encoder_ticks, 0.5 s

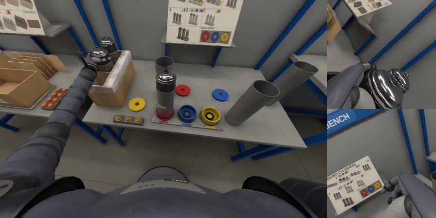R joints 109 82 -59 113 81 -76 99, 498 -362 1312, 62 61 -50, 71 -71 0, 38, tips 15 10 125, 15 83 125, 6 44 74, -10 40 66, -22 39 60. L joints 44 35 -28 64 -4 -16 134, 803 387 974, 86 -50 -10, -50 -87 0, 96, tips 16 26 115, 21 -118 117, 4 -117 118, -13 -118 115, -29 -115 94. Torso joints 646. Base. Head 0 55. Camera 122 0 1346, 57 0 -82, 0 -100 0
3285,2979,1382,3334,2969,1184,3177,38,15,10,125,15,83,125,6,44,74,-10,40,66,-22,39,60,2544,2449,1731,2775,2000,1861,3578,96,16,26,115,21,-118,117,4,-117,118,-13,-118,115,-29,-115,94,646,0,0,2048,2047,2674

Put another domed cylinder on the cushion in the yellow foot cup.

3284,2979,1382,3333,2969,1185,3176,38,15,10,125,15,83,125,6,44,74,-10,40,65,-21,39,60,2544,2449,1731,2774,2000,1861,3578,78,10,-18,127,21,-90,125,3,-92,125,-13,-103,122,-30,-108,100,646,0,0,2048,2048,2674
